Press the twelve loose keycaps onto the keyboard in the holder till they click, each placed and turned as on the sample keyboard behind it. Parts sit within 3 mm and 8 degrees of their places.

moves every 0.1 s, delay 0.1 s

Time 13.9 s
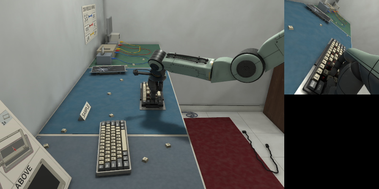C524 R513620509501600500504500600003t523538629i525567631m508554578r486551569e589556433

Rm500500501
R500503499r500500501
R500503499
R500504498
hold
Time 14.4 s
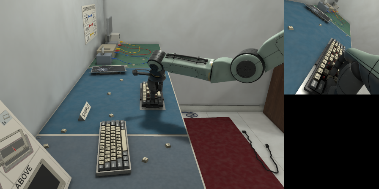C524 R513620509501600500505500600002t523539629i524568631m508553579r486551571e588556433

hold
R499501500500500500500
hold
R500502501
hold
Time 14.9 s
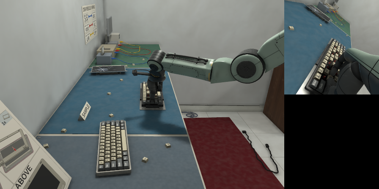C524 R513620508501600500505500600002t523539629i524568632m508553579r486551571e588556433

Rt500503498m500500501
R500503500t500501499i500498499
R501504499t500499500i500501500m500500499
Rm500500499
Rt500499500
